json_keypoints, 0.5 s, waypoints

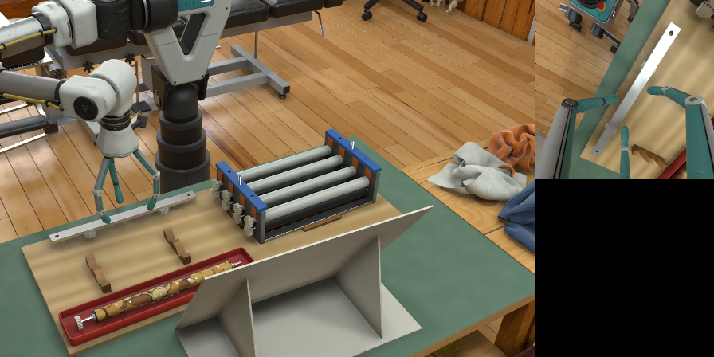R 394 -318 55, 0 0 -100, 100 0 0, 74, tips 0 -22 200, 47 27 200, -47 27 200. Base. Camera 1524 -677 958, -69 44 -58, 51 86 4
{"arm": {"points": [394.2, -317.7, 174.9, 346.8, -318.1, 55.1, 440.8, -317.9, 54.7], "thumb": [0.0, -22.1, 199.6], "index": [46.9, 27.0, 199.6], "middle": [-46.5, 27.1, 199.6]}, "base": [0.0, 0.0, 0.000]}

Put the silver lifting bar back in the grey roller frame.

{"arm": {"points": [394.5, -317.7, 153.7, 347.4, -318.2, 33.9, 441.1, -318.0, 33.6], "thumb": [0.0, -22.7, 199.5], "index": [47.2, 27.2, 199.6], "middle": [-46.6, 27.5, 199.6]}}
